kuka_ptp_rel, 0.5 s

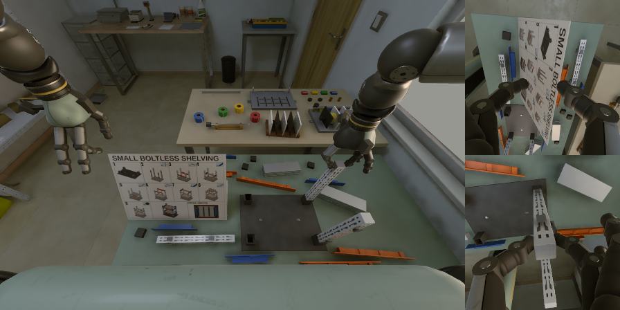R joints 144 50 -141 122 -76 29 -120, 412 -329 1036, -12 -6 -99, -1 -100 6, 18, tips 0 -17 143, 23 77 145, 0 19 148, -23 77 145. L joints 157 55 -142 116 -84 33 -44, 434 366 1119, 0 -1 -100, 100 -1 0, 36, tips 0 28 145, 23 -102 129, 0 -26 146, -23 -102 129. Torso joints 724. Base. Head 0 52. Camera 130 0 1444, 62 0 -79, 0 -100 0

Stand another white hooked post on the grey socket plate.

R: PTP_REL {A1 -0.45, A2 -0.40, A3 0.01, A4 -0.26, A5 0.11, A6 -0.21, A7 0.08}
R: GRIP(4.3)
R: SET_thumb({thumb_x 0.0, thumb_y -21.3, thumb_z 10.7})
R: SET_middle({middle_x 0.0, middle_y 36.3, middle_z 22.9})
L: PTP_REL {A1 -4.80, A2 -2.61, A3 0.33, A4 -4.40, A5 2.65, A6 -0.84, A7 -0.74}
L: GRIP(47.3)
L: SET_thumb({thumb_x 0.0, thumb_y 7.1, thumb_z -0.6})
L: SET_middle({middle_x 0.0, middle_y -7.1, middle_z 0.6})
